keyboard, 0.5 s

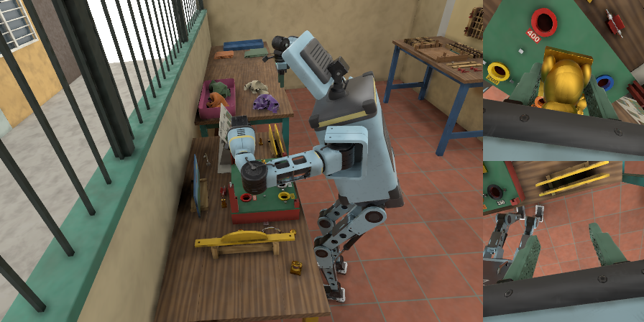R 170 607 1568, 0 100 0, -2 0 100, 66. L -57 813 1122, 0 100 0, -55 0 84, 56. Base. Camera 1065, -5 58 81, 100 8 0

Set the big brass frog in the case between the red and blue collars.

L> a5 f72 w45 e20 x10
